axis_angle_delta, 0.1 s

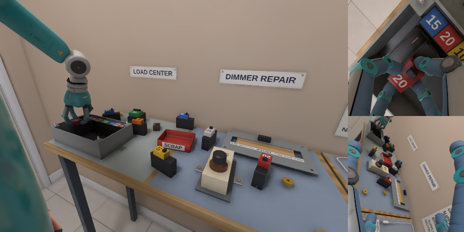R 402 -236 1167, 3 100 -7, 100 -3 5, 126, tips 0 -73 123, 72 0 123, 0 72 123, -72 0 123. L 221 705 922, -12 27 -95, 93 38 -1, 33, tips 0 22 122, 15 0 119, 0 -24 122, -18 0 120. Base. Head 48 22. Camera 138 70 1151, 62 69 -37, 74 -67 0

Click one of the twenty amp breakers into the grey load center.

right position: 0.0 0.0 0.0
left position: 0.1 0.0 0.3; rotation: 0.84 0.26 -0.47 0.2; gripper: 3.4; thumb: 0.0 0.1 0.0; index: 0.1 0.0 0.0; middle: 0.0 -0.1 0.0; ring: -0.1 0.0 0.0
base: 0.0 0.0 0.0
